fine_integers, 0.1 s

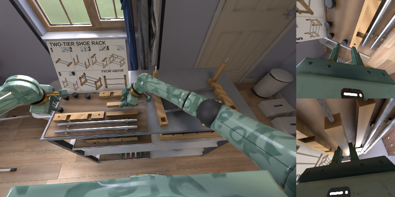R 493 122 55, 0 64 -77, -100 -3 -3, 21. L 454 421 124, 35 22 -91, -94 1 -35, 35. Base. Camera 122 -2 596, 59 -3 -81, -5 -100 0
49332,12227,5465,-18516,17763,6420,2120,45449,42057,12367,-19530,19043,-1400,3520,0,0,0

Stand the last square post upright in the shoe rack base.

48911,7178,8224,-20963,14278,5194,21,45242,35715,11324,-19710,19079,-46,3520,5,-6,0
